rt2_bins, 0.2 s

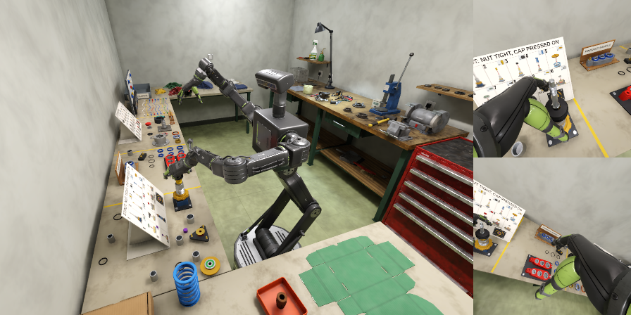R 400 -361 523, 0 0 -100, 98 -20 0, 96, tips 15 -13 123, 24 106 124, 6 106 125, -10 41 66, -22 39 60. L 551 -116 215, 0 -49 -87, -100 1 0, 96, tips 15 12 123, 24 -106 124, 6 -107 126, -10 -40 66, -21 -39 60. Base. Camera 607 951 929, -30 -80 -51, -94 35 0

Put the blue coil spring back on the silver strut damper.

0 128 128 128 128 128 128 0 128 128 128 128 128 128 128 128 128 128 128 128 128 128 128 129 144 147 129 128 128 1 128 128 128 128 128 128 128 128 128 128 128 128 128 128 128 128 128 128
